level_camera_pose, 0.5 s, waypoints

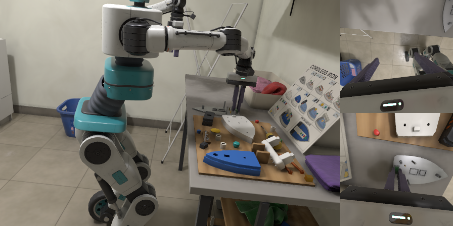R 355 425 1239, 0 100 0, -100 0 4, 11. L 43 240 1542, 0 100 0, 19 0 -98, 128. Base. Camera 451, 4 36 93, 100 -10 0
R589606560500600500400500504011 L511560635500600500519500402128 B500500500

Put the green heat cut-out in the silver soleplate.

R589607560500600500400500504026
